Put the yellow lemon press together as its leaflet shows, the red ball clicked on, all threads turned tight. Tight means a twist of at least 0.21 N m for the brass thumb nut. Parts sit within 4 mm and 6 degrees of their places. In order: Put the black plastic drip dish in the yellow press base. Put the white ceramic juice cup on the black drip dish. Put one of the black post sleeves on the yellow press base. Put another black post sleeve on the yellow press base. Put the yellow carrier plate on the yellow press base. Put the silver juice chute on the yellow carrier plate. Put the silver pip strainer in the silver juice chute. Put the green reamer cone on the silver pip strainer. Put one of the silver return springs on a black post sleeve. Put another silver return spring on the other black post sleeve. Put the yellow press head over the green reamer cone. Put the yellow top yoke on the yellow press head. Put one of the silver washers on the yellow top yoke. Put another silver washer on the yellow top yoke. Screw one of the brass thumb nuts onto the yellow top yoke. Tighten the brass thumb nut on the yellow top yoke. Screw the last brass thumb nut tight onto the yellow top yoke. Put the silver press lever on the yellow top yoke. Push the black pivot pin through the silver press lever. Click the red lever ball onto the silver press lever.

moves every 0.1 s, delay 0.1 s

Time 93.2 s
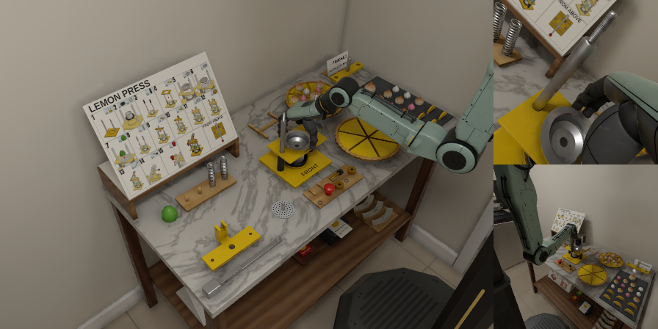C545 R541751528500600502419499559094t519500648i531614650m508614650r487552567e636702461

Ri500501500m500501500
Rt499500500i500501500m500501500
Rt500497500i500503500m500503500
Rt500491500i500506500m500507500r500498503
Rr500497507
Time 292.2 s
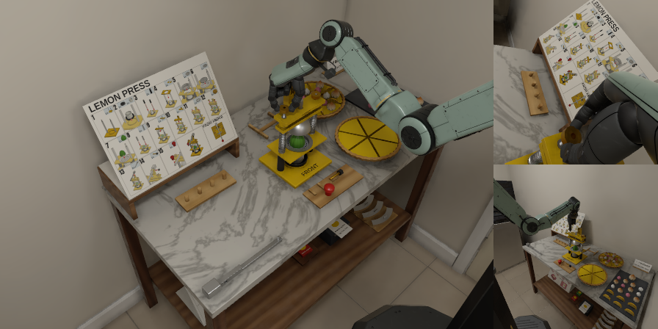C545 R527709516500600500401500511011t520536648i521578650m509554576r486551567e603675449

R502501501
R502503500500500501500
R501504499
R500504499
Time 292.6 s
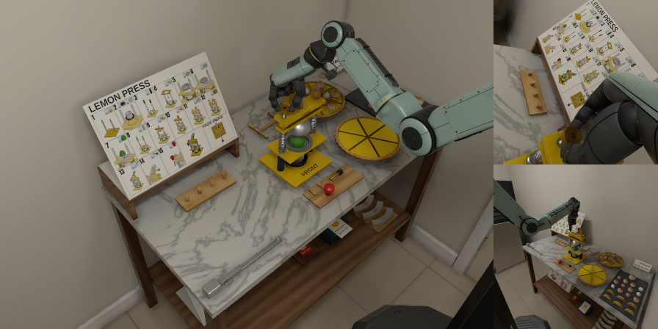C545 R527710517499600500401499511011t520536648i521578650m509554576r486551567e604675449

R500504500
R500504500
R500503500
R500503500
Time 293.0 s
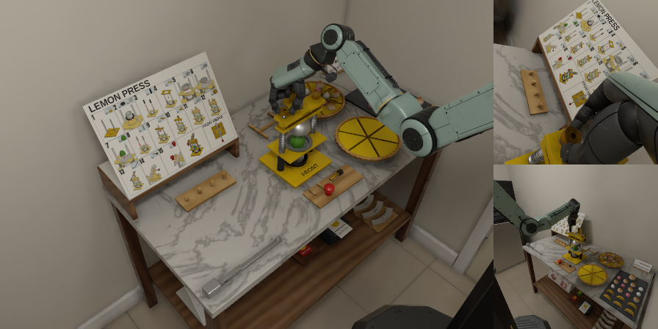C545 R527712517499600500401499511011t520536648i521578650m509554576r486551567e604676448

R500503500
hold
hold
R499501500500500499500t501508498i501491498
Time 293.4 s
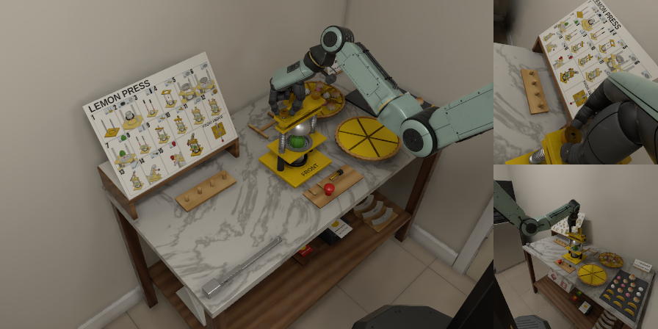C545 R527713517499600500401499511011t520536648i521578651m509554576r486551567e604676448

R500501499t500503499i500497499
R504501499500500499500t500499500i500501500
R508501500
R510501504t500498500i500499500
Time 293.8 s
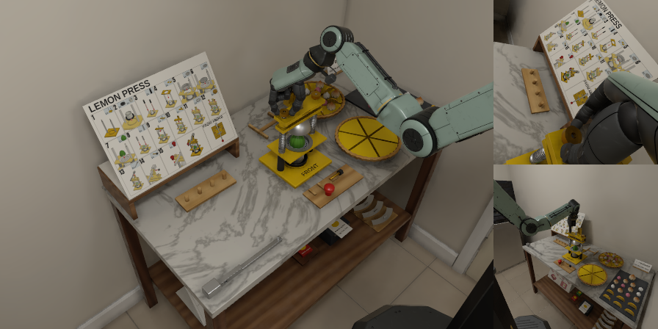C545 R528713517500600500401500511012t520536648i520581651m509554576r486551567e604676448

R510501509t500498500i500498499
R510501511t500496500i500497499
R507501510t500495500i500497498m500499504r500499503
R487500508i501495498m500498508r500497507
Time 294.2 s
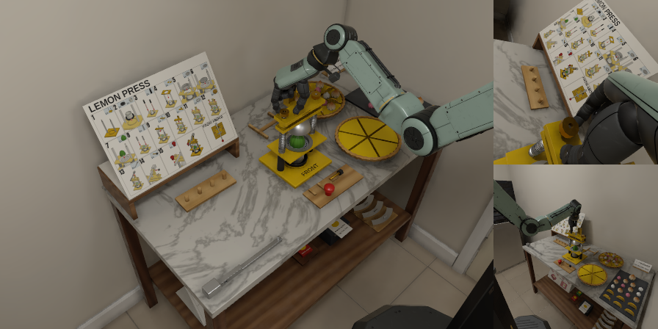C545 R531713520500600500401500511018t520533648i520586651m509554576r486551567e605675450

R468500504i501495498m500498509r500497509
R475499497i500499500m499499508r500498507
R495500492m499500506r500500505
R504500488t501502500m500500503r500500503
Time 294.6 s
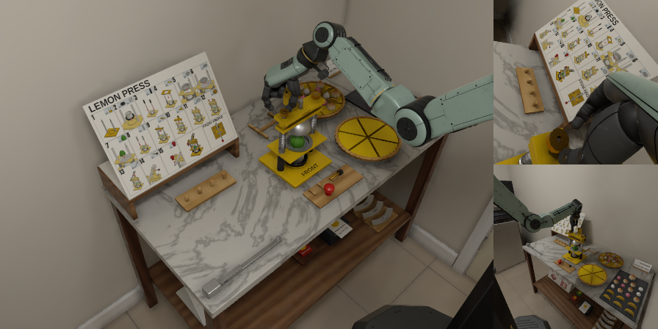C545 R523714521501600500401501511020t518528648i520582649m508552586r487548577e601672452

R504499486m500501502
R500499486t505503500r500500501
R495500486t505504500
R490501487t506505500m500500501
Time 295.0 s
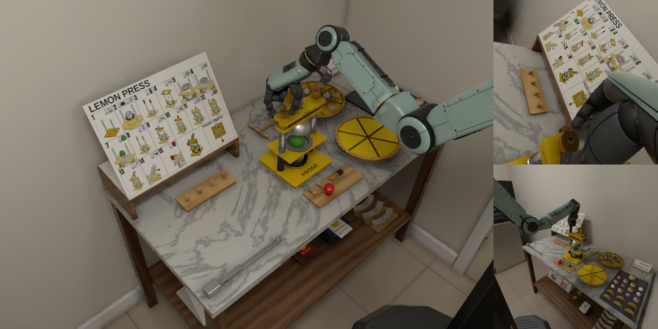C545 R525713516500600500401500511022t517526649i520583650m508553589r487548579e602675448

R492501489t505507500
R513500493t503509499
R532499496t500508499
R525499501t498501499
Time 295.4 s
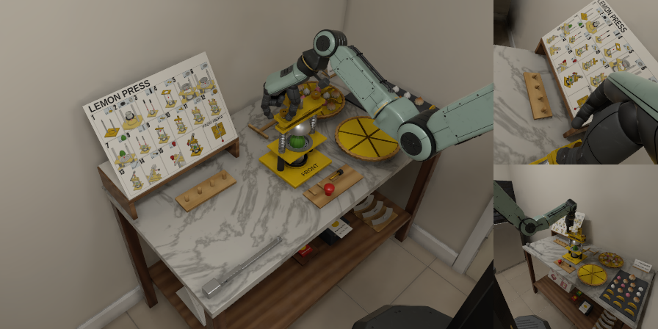C545 R527714512500600501401500511016t523532649i520583650m508552589r487548579e606678444

R505499507t497498500
R496501512t498497500
R496501515
R502500517t499498500i499497500
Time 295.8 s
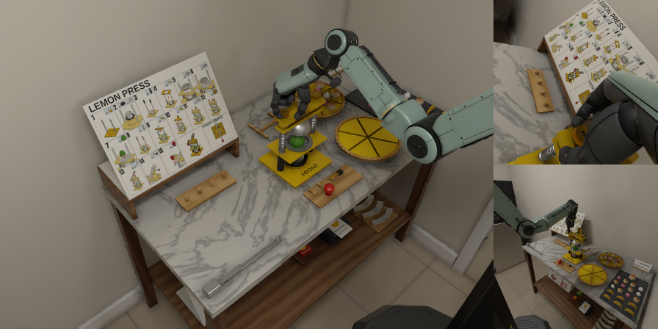C545 R529714514500600500401500510019t520531648i521585650m508552590r487548579e605677447

R507499515i499496500
R510499512
R507499509i500493499
R486500506i501492498
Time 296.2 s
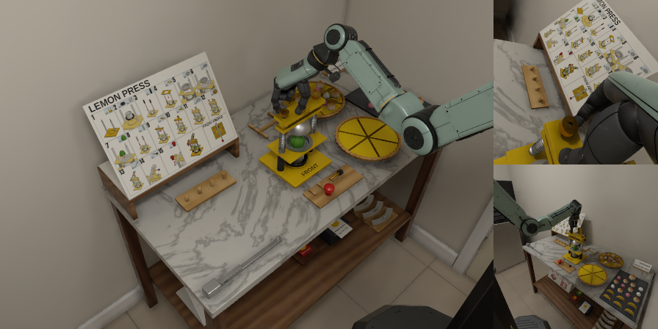C545 R532713521500600500401500511020t520529648i519586651m508552589r487548579e605675450

R466501504i500492498
R474500499i500499500
R495500493i500502501
R505499488t501503500i499503501
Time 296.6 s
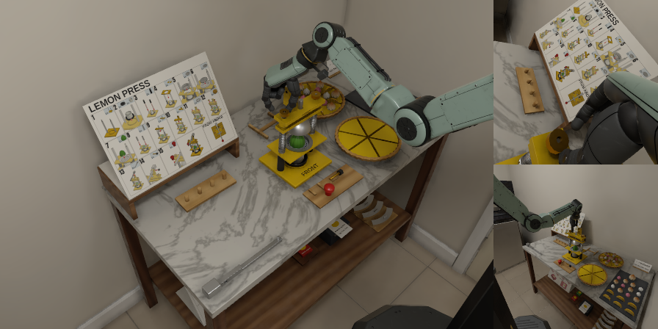C545 R523714521501600500401501511020t518527649i520580650m508552589r487548579e601672452

R505499486t503503500i500502500
R500500485t504504500
R494501486t505504500
R490500488t505505500
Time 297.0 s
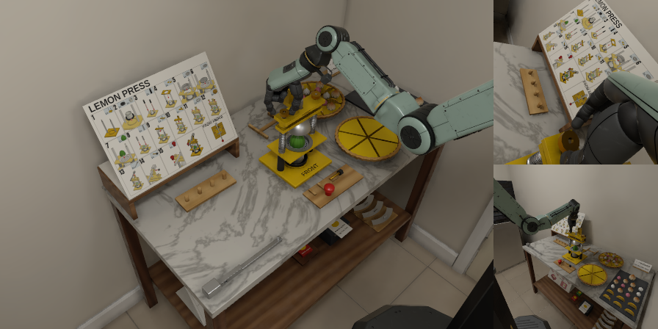C545 R524714516500600500401500511022t517526649i520582650m508552590r487548579e602675448

R493500490t505508499
R513500492t503509499
R532500495t501509499
R524500501t499501500
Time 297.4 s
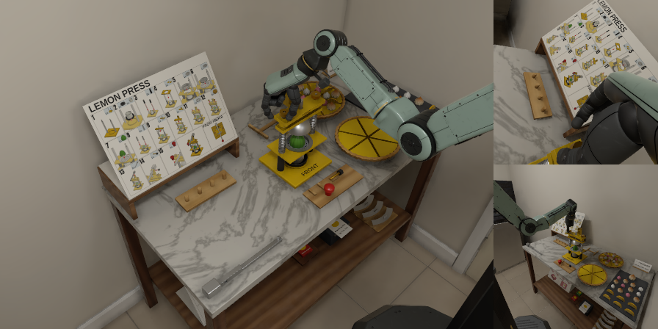C545 R529714512500600501401500511016t522533648i520583650m508553590r487548579e606679444

R505499508t497498500
R496500513t497496500
R496500515
R502500516i498497500
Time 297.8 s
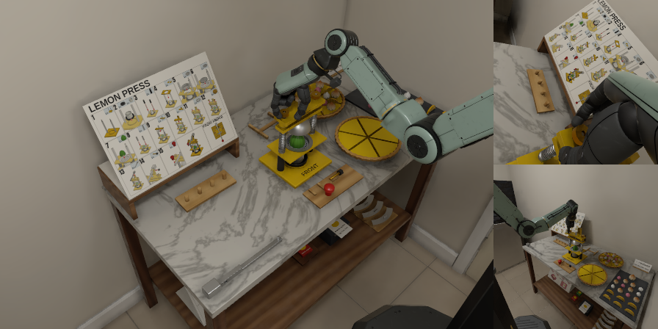C545 R529714514500600500401500510019t520530649i521585650m508553590r487548579e605677447

R507500515i499496499
R510499512i499494499
R507499509i500493499
R486500506i500492499
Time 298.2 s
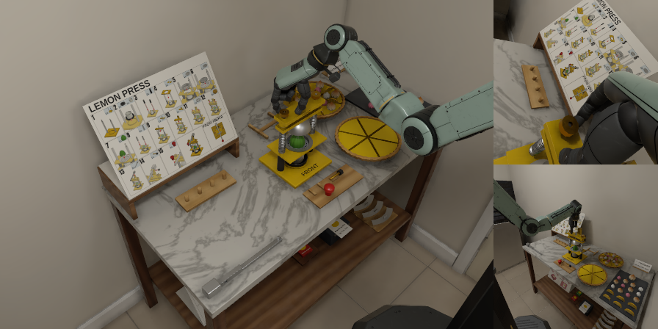C545 R532714521500600500401500511020t519530648i519585650m508552590r487548579e605675450

R467501504i500493499
R475500499i500499500
R495500492i500502500
R504499488t501502500
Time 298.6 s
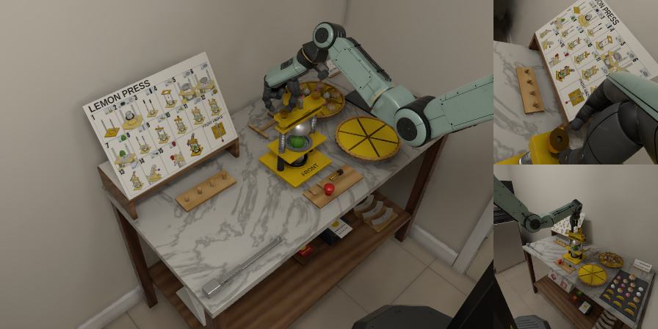C545 R523714521501600500401501511020t518527649i520580650m508552589r487548579e601672452

R504499486i500502500
R500500486t504503500
R494501486t505504500
R490500488t506505500
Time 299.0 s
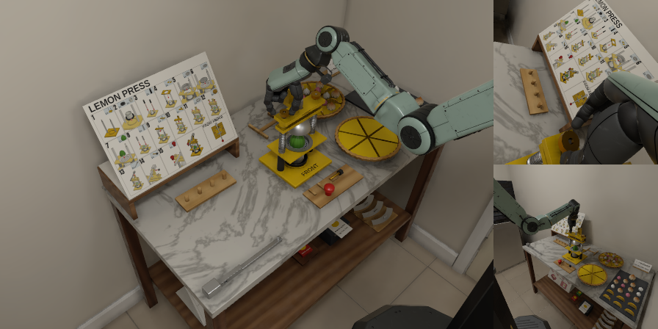C545 R524714515500600500401500511023t517525649i520582650m508552590r487548579e602675448

R493500489t505508499
R513500492t503510499
R532500496
R525500502t498501500
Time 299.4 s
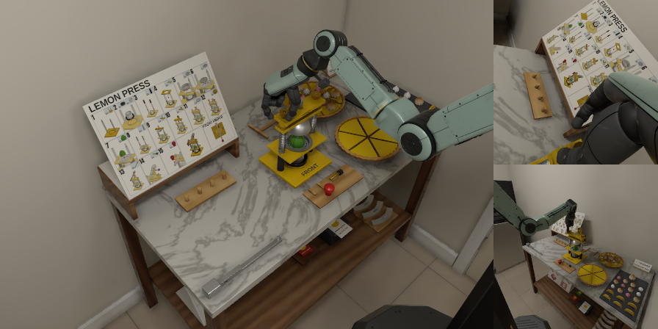C545 R527714512500600501401500511016t522532649i520582650m508553590r487548579e606679444

R505499507t497497500
R496500512
R496501515i499497500
R502500517
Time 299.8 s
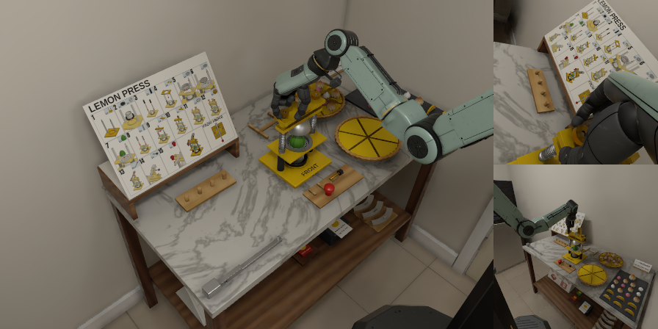C545 R529714514500600500401500510019t520530649i521585650m508553590r487548579e605677447

R507500515i499496499
R510499512i499494499
R506499509i500492499
R485500506
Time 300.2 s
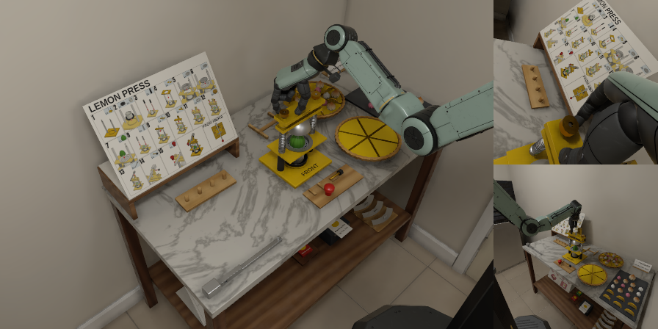C545 R532714520500600500401500511020t520530649i519587651m508552590r487548579e605675450

R467500504i500493499
R475499499i500499499
R495500493i500502500
R505500488
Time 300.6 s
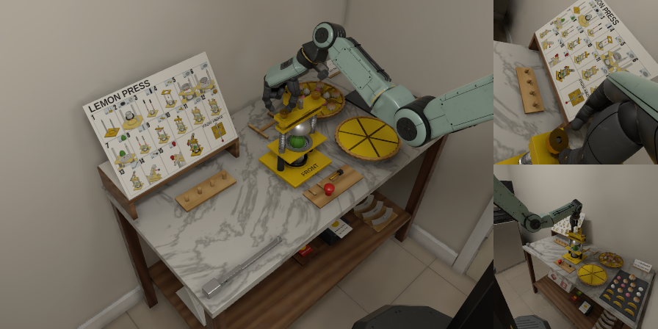C545 R523714521501600500401501511019t518527649i520580649m508552590r487548579e601672452

R504500486i500503501
R499500486t504503500
R494500486t505504500
R491500488t506505500
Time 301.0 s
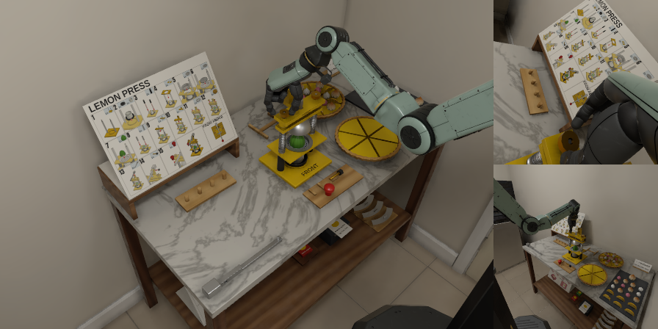C545 R524714516500600500401500511023t516526649i520583650m508553590r487548579e602675448

R493501489t505508499
R513500492t503509499
R532499495t501508499
R528500497t498501500
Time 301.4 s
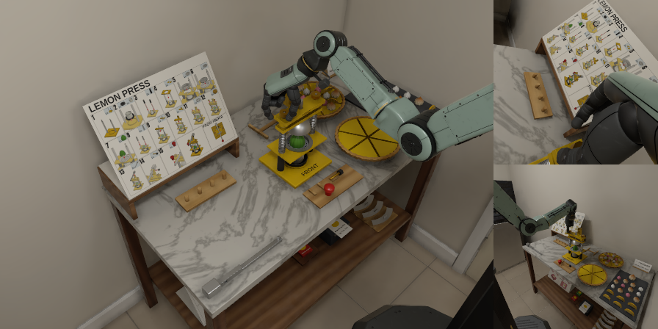C545 R529714512500600501401500511016t522532649i520583650m508553590r487548579e606679444

Rt497498500
hold
Rt499498500i500496499
Ri499496499
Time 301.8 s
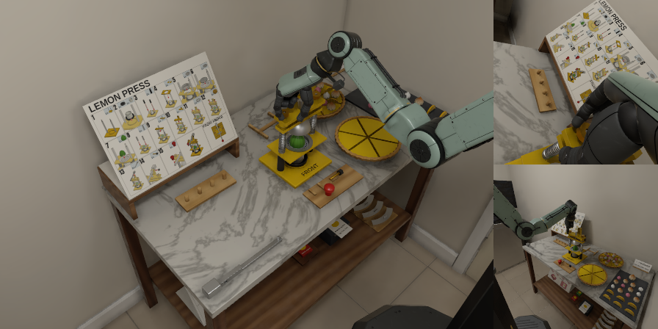C545 R531714511500600500401500511019t520531649i521584651m508553590r487548579e607679443

R498500505t500499500i499497499
R496499510
R495499514i499498499
R497500517
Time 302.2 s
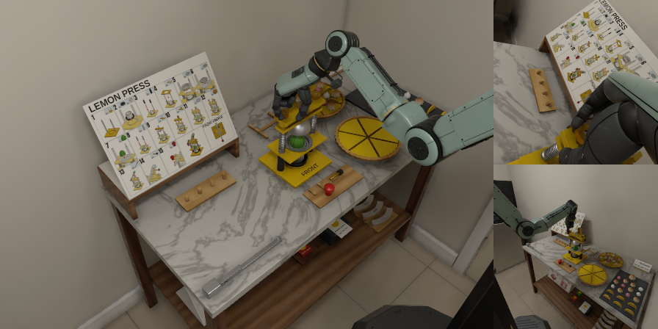C545 R530714512500600500401500510019t520530649i521583650m508552590r487548579e605677446

R502500517
R507500515i499495499
R510499512i500494499
R507499509i500493499
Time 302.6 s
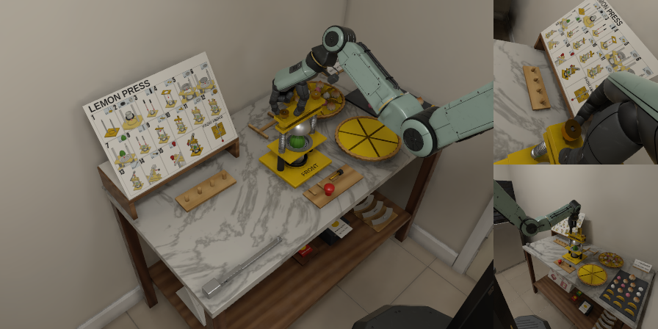C545 R530714519500600500401500511020t520530649i519586650m508552590r487548579e605675450

R486500506i500492499
R467500503
R475500498i500499500
R495500492i500503501
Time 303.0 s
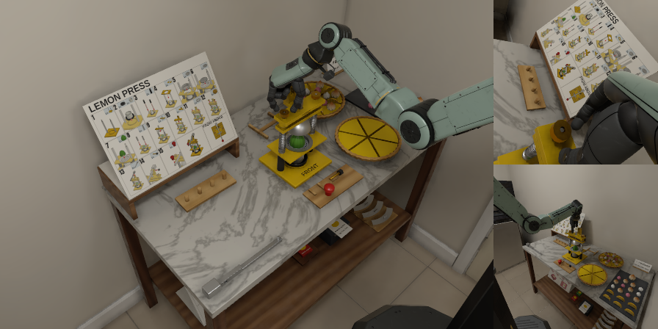C545 R523714522500600500401500511018t519529649i520579649m508552589r487548579e600672453

R505500488
R504499486t503503500
R499500486
R494501486t504504500
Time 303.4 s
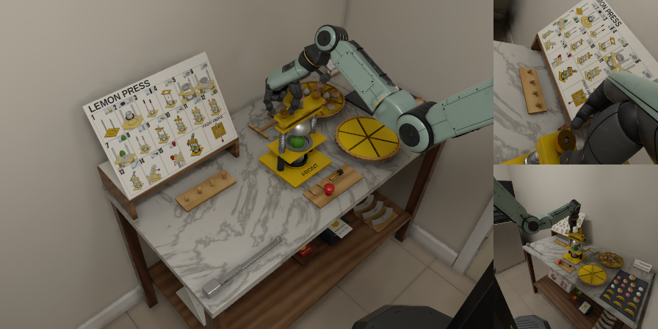C545 R525714517500600500401500511021t516527649i520582650m508552590r487548579e602675449

R490501488t505505500
R493500489t505508499
R513500492t503510499
R532500495t501509499
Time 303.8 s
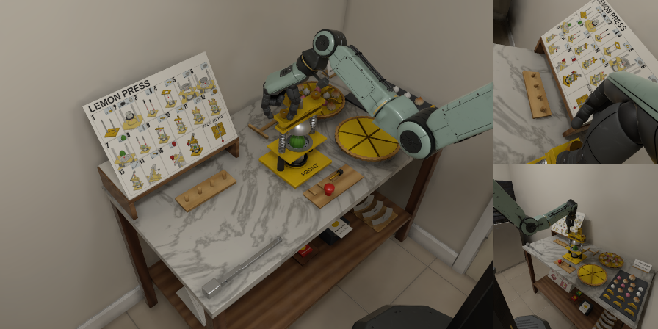C545 R525714512500600501401500511018t522531649i520582650m508552590r487548579e603677445

R524500501t499501500
R505499507t498497500
R496500512i499498499
R496500515t498498500
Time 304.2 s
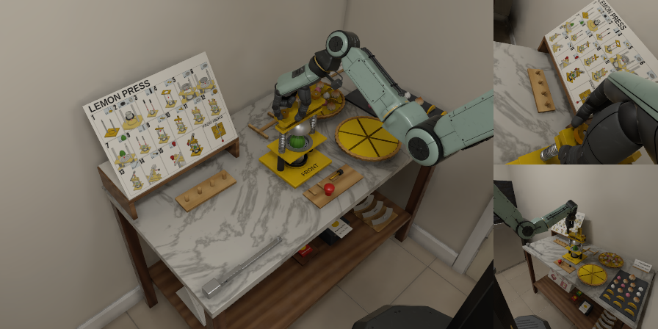C545 R530714513500600500401500510019t521531649i521585651m508552590r487548579e606678446

R502500517t499499500i498497499
R507500515
R510499512i500494499
R506499509i500493499
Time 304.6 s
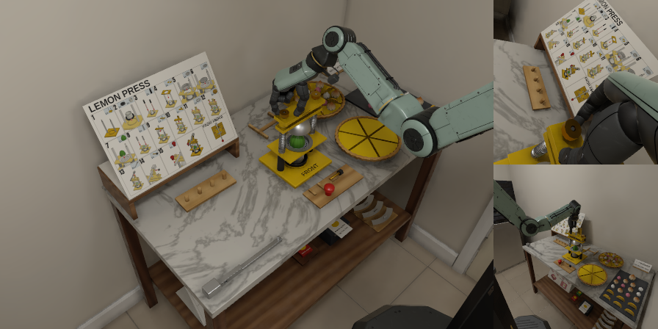C545 R531714519500600500401500511021t520530649i519587650m508552590r487548579e605675449

R485500506i500492499
R467500504i500493499
R475500498i500499500
R495500492i500502500
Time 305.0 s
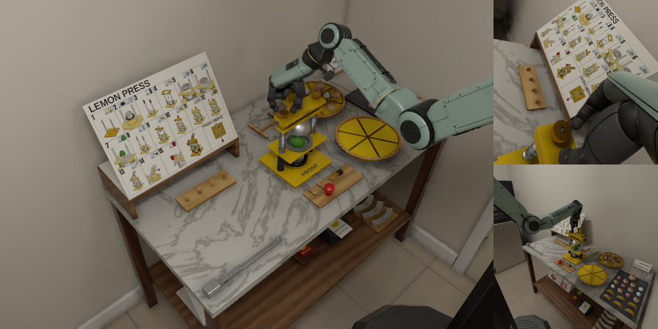C545 R523714521501600500401501511019t518528649i520580649m508552589r487548579e600672453

R505500488
R504499486
R499500486t504503500i500501501
R494500487t505504500
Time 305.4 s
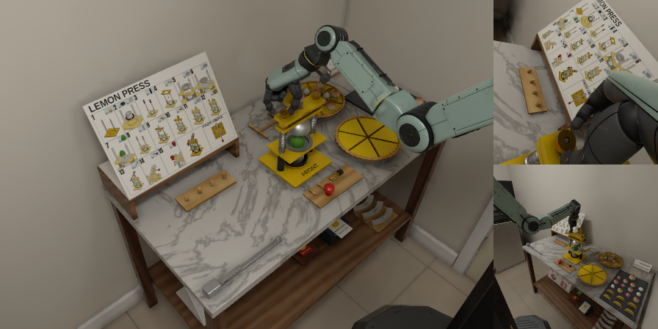C545 R525714517500600500401500511021t516527649i520582650m508552590r487548579e602675449

R491500488
R493501489t505508499
R513500491t503510499
R531499495t501509498
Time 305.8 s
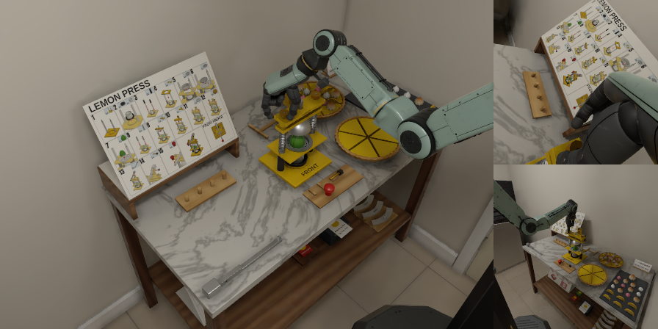C545 R523714512500600500401500511020t522528649i520583651m508552590r487548579e603677445

R524500501t499501500
R505500508t497497500
R496501512i499498499
R496501515
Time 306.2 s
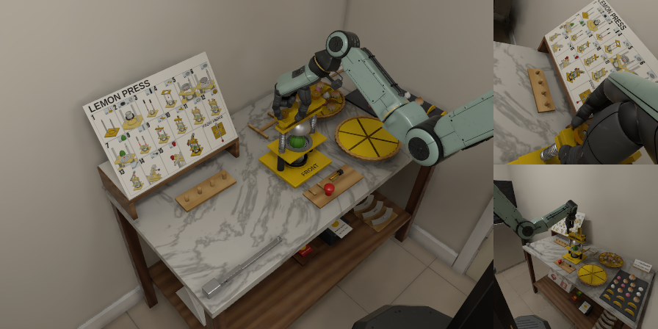C545 R529714513500600500401500510019t520531648i521585651m508552590r487548579e606678446

R502500517
R507499515i499496499
R510499512
R507499509i500493498
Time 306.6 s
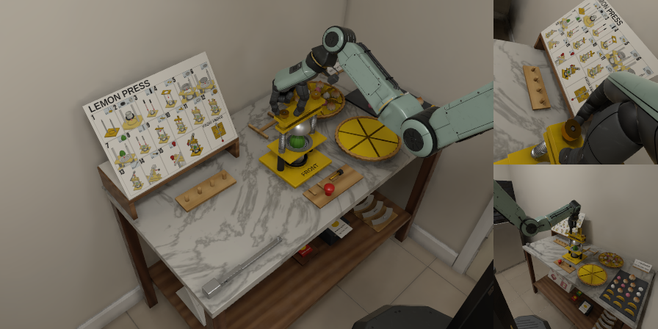C545 R530714519500600500401500511020t519530648i519587650m508552590r487548579e605675450

R486500506
R466500504i500493499
R475500498i500499500
R495500492i500502501
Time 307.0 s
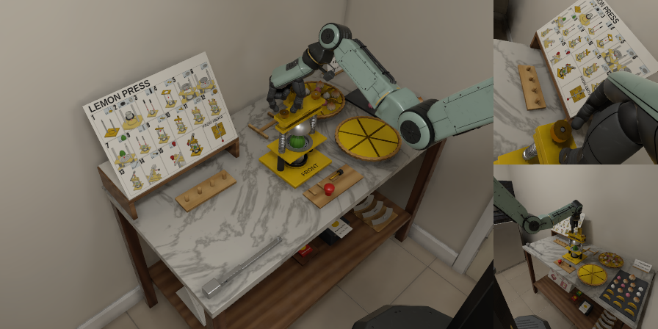C545 R523714522500600500401500511018t519529649i520580649m508552589r487548579e600672453

R505500488
R504499486t503502500
R499500485t505502500
R494500486t505503500
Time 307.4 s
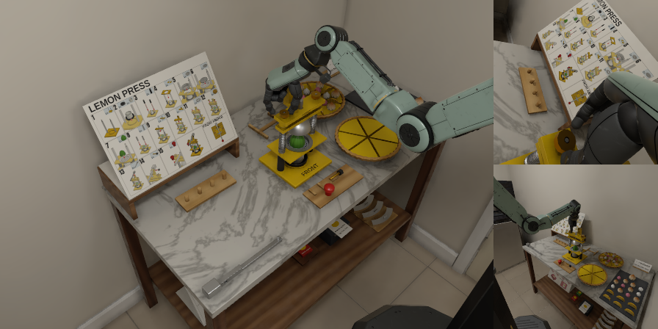C545 R525714517500600500401500511021t516527649i520582650m508552590r487548579e602675449

R490501488t506505500
R493501490
R513500492t503509499
R532499495t501508499
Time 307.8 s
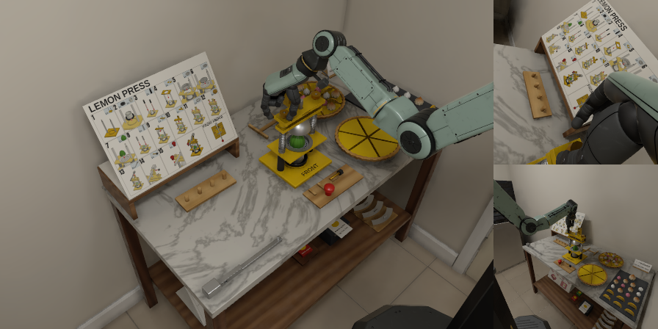C545 R523714512500600500401500511020t522528649i520582650m508552590r487548579e603677445

R525500501t498501500
R505500508t497498500
R496500513i499498500
R496500515
